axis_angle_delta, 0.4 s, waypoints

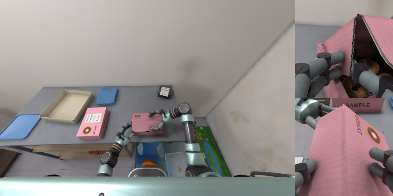R 430 -18 159, -3 83 -56, 100 6 3, 73, tips 0 -47 145, 12 42 147, -12 43 147. L 420 119 103, 90 -41 -16, -39 -91 13, 0, tips 0 9 146, 12 -6 146, -12 -9 147. Base. Head 0 50. Camera 124 11 767, 64 -1 -77, 0 -100 1

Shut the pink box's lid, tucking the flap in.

right position: 0.0 0.0 0.0; gripper: 7.1; thumb: 0.0 0.2 0.1; index: 0.0 0.1 0.0; middle: 0.0 0.0 0.0
left position: 0.0 0.0 0.0; rotation: -0.30 0.67 -0.68 0.3; gripper: 0.1; thumb: 0.0 0.2 0.0; index: 0.0 -0.2 0.0; middle: 0.0 -0.2 0.0
